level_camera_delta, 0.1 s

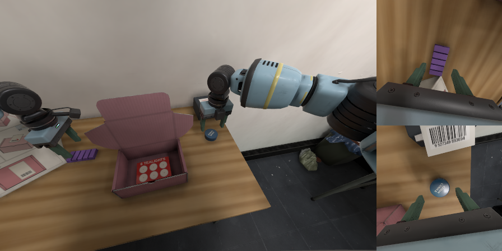R 103 386 371, 0 100 1, 97 0 25, 78. L -428 385 267, 0 100 0, 17 0 -99, 63. Base. Head -1 46. Camera 456, 0 72 70, 100 0 0

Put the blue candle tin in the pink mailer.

R500511500500500500492 L500500500 B500500500 E500500
